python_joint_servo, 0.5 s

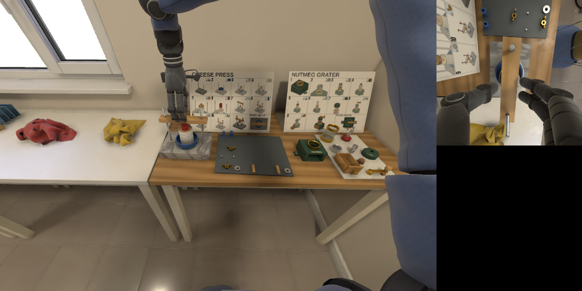R joints 129 11 -115 101 -67 35 8, 709 73 1014, -1 0 -100, -98 18 1, 40, tips 0 -33 177, 15 30 179, -15 30 178. Torso joints 528. Base. Head -6 42. Camera 140 -11 1350, 73 -8 -68, -11 -99 0
arm.servo_j([2.254, 0.196, -1.998, 1.755, -1.174, 0.607, 0.146])
arm.gripper.move(0.040)
arm.move_thumb(0.000, -0.033, 0.177)
arm.move_index(0.015, 0.030, 0.179)
arm.move_middle(-0.015, 0.030, 0.178)
torso.move(0.528)
base.move(0.000, 0.000, 0.000)
head.move(-0.106, 0.738)

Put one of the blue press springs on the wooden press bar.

arm.servo_j([2.283, 0.219, -2.094, 1.625, -1.195, 0.670, -0.041])
arm.gripper.move(0.045)
arm.move_thumb(0.000, -0.036, 0.177)
arm.move_index(0.015, 0.033, 0.178)
arm.move_middle(-0.015, 0.034, 0.178)
torso.move(0.529)
